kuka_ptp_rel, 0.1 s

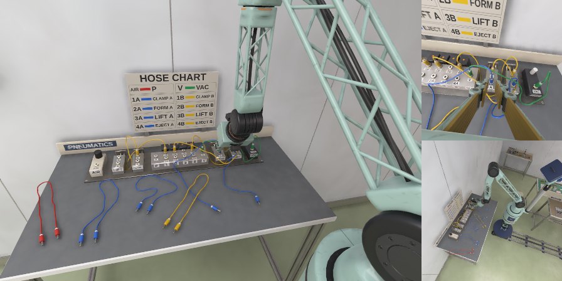R joints 76 44 140 15 -43 2, 141 -694 112, -2 -64 -77, -100 4 -1, 22. Torso joints 238. Base. Camera 434 107 721, -23 -80 -56, -97 25 5

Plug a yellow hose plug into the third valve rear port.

PTP_REL {A1 0.04, A2 -2.76, A3 -0.23, A4 1.27, A5 4.20, A6 0.32}
